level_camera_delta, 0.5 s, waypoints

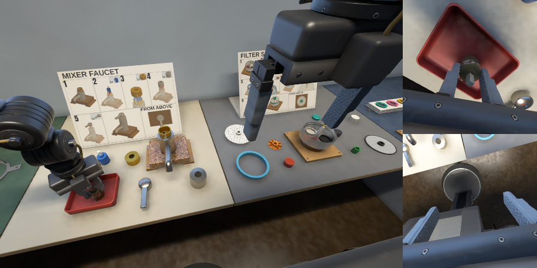R 122 148 166, 0 100 0, 98 0 20, 110. L -337 497 243, 0 100 0, 79 0 62, 34. Base. Camera 541, 0 71 70, 100 0 0

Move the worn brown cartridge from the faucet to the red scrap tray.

R501500499 L500500500500500500516 B500500500
